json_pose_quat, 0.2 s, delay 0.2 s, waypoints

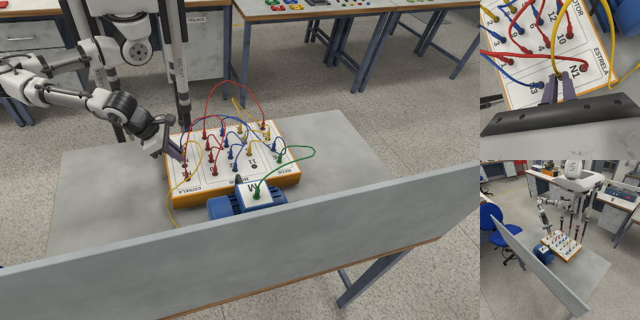R 606 78 109, 11 55 -83, 98 -19 0, 11. Base. Camera 1209 53 746, -63 23 -74, 29 96 5
{"arm": {"position": [0.606, 0.078, 0.109], "rotation": [0.186, -0.737, -0.609, -0.227], "gripper": 0.011}, "base": [0.000, 0.000, 0.000]}

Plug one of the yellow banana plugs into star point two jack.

{"arm": {"position": [0.604, 0.078, 0.098], "rotation": [0.184, -0.737, -0.610, -0.226], "gripper": 0.000}}
